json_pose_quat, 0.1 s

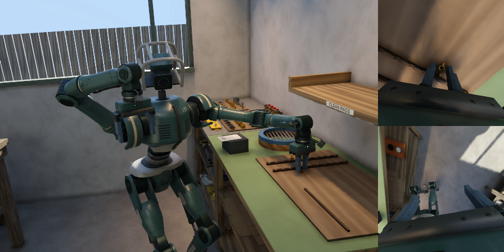R 383 -323 315, 0 0 -100, 0 -100 0, 110. L 566 361 30, 1 -1 -100, -17 -99 1, 28. Base. Camera 1287 -749 623, -78 56 -28, 59 80 -7
{"right": {"position": [0.383, -0.323, 0.315], "rotation": [0.000, 1.000, 0.000, 0.000], "gripper": 0.110}, "left": {"position": [0.566, 0.361, 0.030], "rotation": [0.005, 0.996, -0.086, 0.004], "gripper": 0.028}, "base": [0.000, 0.000, 0.000]}

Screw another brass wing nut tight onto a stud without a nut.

{"left": {"position": [0.566, 0.361, 0.023], "rotation": [0.004, 0.996, -0.086, 0.004]}}
